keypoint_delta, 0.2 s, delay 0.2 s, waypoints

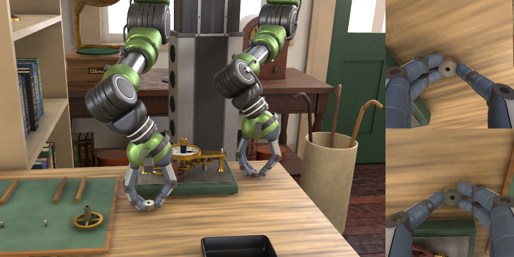R -81 420 762, 0 100 0, -99 0 -17, 17, tips 0 -16 145, 12 18 147, -12 18 146. L 169 421 936, 0 100 0, 96 0 -28, 16, tips 0 16 144, 12 -17 146, -12 -17 147. Base. Camera 441, 1 32 95, 100 -2 0

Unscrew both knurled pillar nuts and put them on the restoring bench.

R500501501486501497514501502t500504498i500494498m500499499 L499500501505501498496501500t500501500i500499500m500499500 B499500500
